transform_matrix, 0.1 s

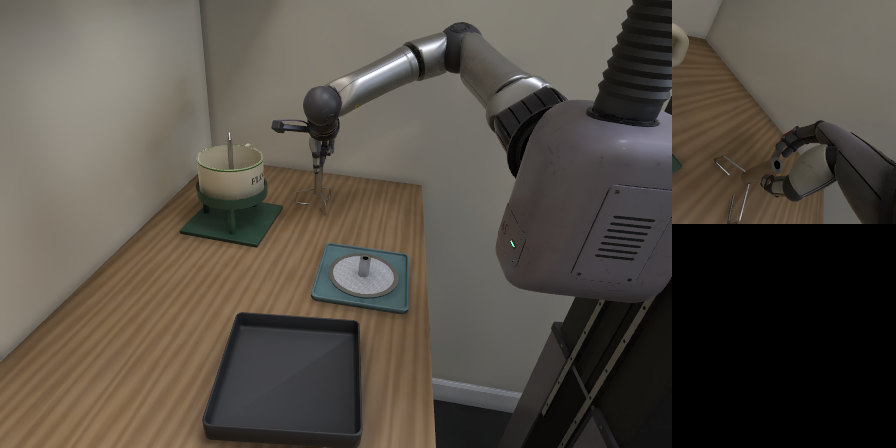R 422 -411 969, 2 -10 -100, -2 -100 10, 34, tips 12 16 104, 20 63 105, 5 63 105, -8 34 55. Base. Camera 326 477 1359, 4 -85 -52, -99 -9 7
matrix: 1.000 -0.019 0.019 0.422 -0.017 -0.995 -0.097 -0.411 0.021 0.097 -0.995 0.969; gripper: 0.034; thumb: 0.012 0.016 0.104; index: 0.020 0.063 0.105; middle: 0.005 0.063 0.105; ring: -0.008 0.034 0.055
base: 0.000 0.000 0.000

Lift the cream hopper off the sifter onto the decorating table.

matrix: 1.000 -0.019 0.019 0.422 -0.017 -0.995 -0.097 -0.410 0.021 0.097 -0.995 1.013; middle: 0.005 0.064 0.105
